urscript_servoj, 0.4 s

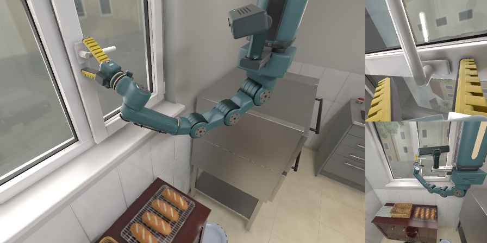R joints 33 56 10 58 -92 -44 -25, 457 -488 1767, 11 -90 42, 3 -42 -91, 92. Torso joints 649. Base. Camera 818 145 1972, -68 -44 -58, -56 83 4
servoj([0.5769, 0.9815, 0.1683, 1.0076, -1.6128, -0.7724, -0.4322])
rq_move(0)
set_torso([0.649])
set_base([0.000, 0.000, 0.0000])

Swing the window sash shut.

servoj([0.6135, 1.0510, 0.1260, 0.9210, -1.6671, -0.7574, -0.3563])
set_base([0.000, 0.000, -0.0003])
